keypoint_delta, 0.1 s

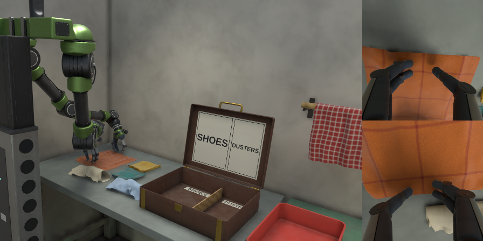R -527 714 1852, 2 100 1, 79 -1 -61, 38, tips 0 -29 146, 12 27 146, -12 27 147. L -385 712 2043, 3 100 1, 80 -2 -61, 38, tips 0 28 145, 12 -27 147, -12 -27 147. Base. Camera 1532, 1 23 97, 100 -5 0

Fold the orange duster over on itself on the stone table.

R499515499496499504503499499t500500500i500500500m500500500 L500517500504500497497500502t500501500i500500500m500499500 B500500500
